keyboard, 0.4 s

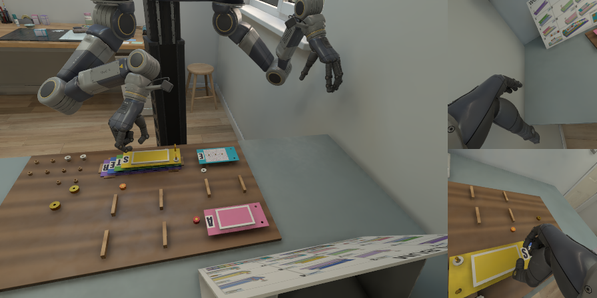R -224 434 532, 12 99 -7, -50 0 -87, 14, tips 18 27 106, 18 67 107, 7 44 74, -10 40 66, -21 39 59. L 331 278 746, 3 100 -3, -56 4 83, 96, tips 15 12 123, 21 -106 124, 4 -106 125, -13 -107 122, -28 -104 102. Base. Camera 1311, 5 62 79, 100 -8 0

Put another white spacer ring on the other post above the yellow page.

R> a86 w4 e9
